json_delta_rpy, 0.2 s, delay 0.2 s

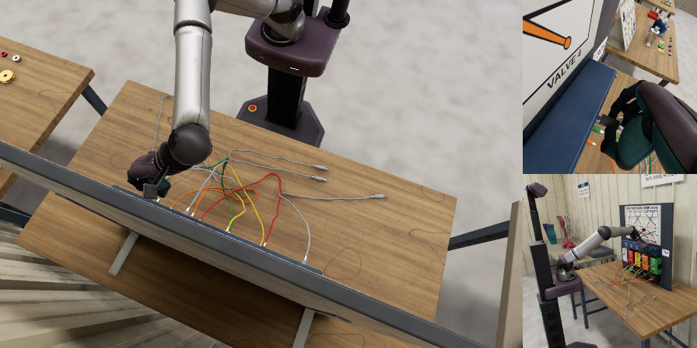R 730 -78 296, 31 1 -95, 2 -100 -1, 1, tips 15 35 105, 19 58 108, 7 45 63, -10 43 56, -22 41 51. Base. Camera 837 254 998, -34 -14 -93, -39 92 0

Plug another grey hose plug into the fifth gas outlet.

{"arm": {"position": {"x": 4.9, "y": 0.8, "z": 0.2}, "grip": 0.00}}
